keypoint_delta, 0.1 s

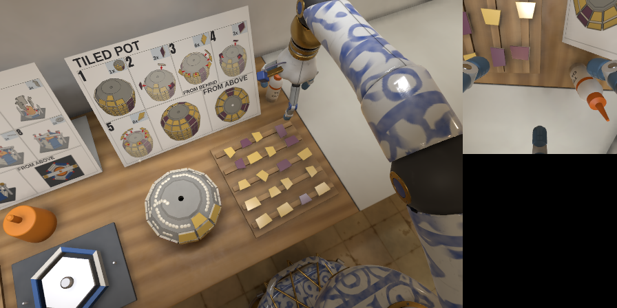R 169 565 420, 1 100 1, 2 -1 100, 105, tips 0 -64 147, 52 30 147, -51 29 147. Base. Camera 713, 5 91 40, 100 -5 0

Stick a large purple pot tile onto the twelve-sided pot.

R506516489510500518491501481t500507500i490494500m511494500 B500500500
